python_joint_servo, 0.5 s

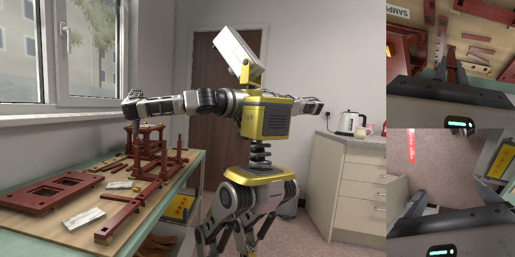R joints 101 87 -83 129 -78 104 -125, 300 -340 245, 0 0 -100, 20 98 0, 110. L joints 65 65 -51 83 77 -105 65, 462 440 188, 1 1 -100, -79 62 0, 19. Torso joints 380. Base. Camera -620 567 357, 90 -41 -13, -40 -91 5
right.servo_j([1.762, 1.518, -1.450, 2.253, -1.362, 1.807, -2.181])
right.gripper.move(0.110)
left.servo_j([1.140, 1.126, -0.885, 1.456, 1.337, -1.831, 1.140])
left.gripper.move(0.019)
torso.move(0.380)
base.move(0.000, 0.000, 0.000)

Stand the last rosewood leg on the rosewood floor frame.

right.servo_j([1.763, 1.517, -1.449, 2.253, -1.361, 1.808, -2.180])
left.servo_j([1.035, 1.244, -0.904, 1.958, 1.472, -1.776, 1.559])
left.gripper.move(0.000)
